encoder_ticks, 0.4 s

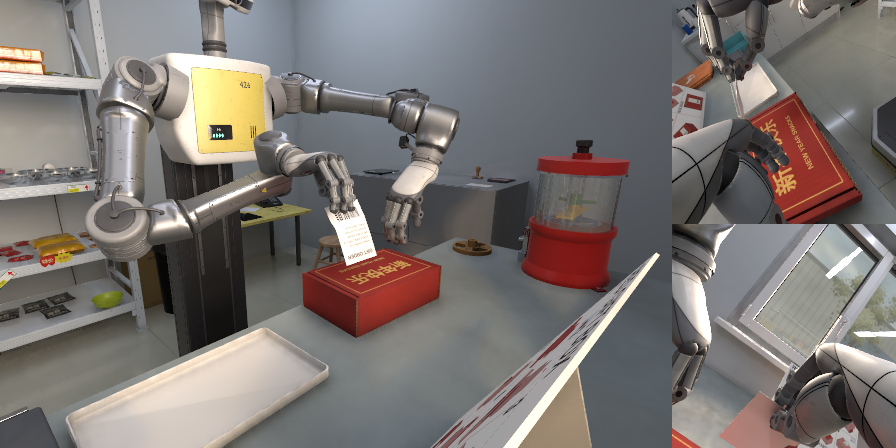R joints 35 27 -58 120 -29 -89 72, 624 -76 1021, 62 -5 -78, 78 -6 62, 0, tips 17 44 134, 25 56 135, 6 56 135, -11 51 130. L joints 71 45 -70 94 98 -66 -30, 640 102 945, -7 21 -97, 1 98 21, 69, tips 12 -9 134, 25 -93 135, 6 -94 135, -12 -94 131. Torso joints 765. Base. Camera 1089 -572 1165, -68 69 -25, 71 70 0
2442,2359,1388,3414,1720,1040,2866,0,17,44,134,25,56,135,6,56,135,-11,51,130,2858,2558,1250,3112,3158,1294,1701,69,12,-9,134,25,-93,135,6,-94,135,-12,-94,131,765,0,0,2048

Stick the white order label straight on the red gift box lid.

2442,2285,1285,3278,1529,1063,2978,0,14,55,130,23,49,133,6,51,133,-11,52,130,2857,2559,1250,3115,3157,1296,1703,69,12,-8,134,25,-93,135,6,-95,135,-12,-94,131,765,0,0,2048
